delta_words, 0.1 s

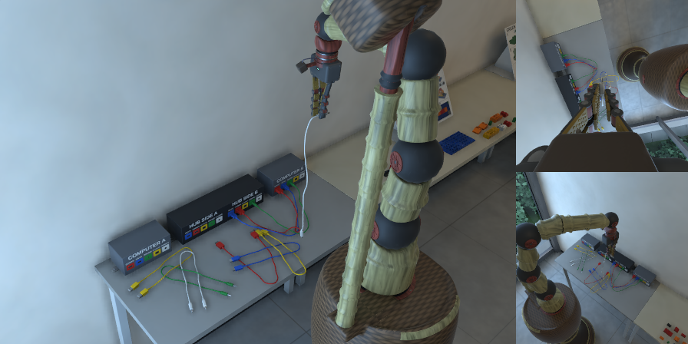R 214 863 1444, 0 100 1, 46 1 -89, 10. Base. Camera 1423, 2 61 79, 100 -3 0

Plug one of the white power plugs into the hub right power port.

R right 1 away 1 ccw 2 close 3 B500500500
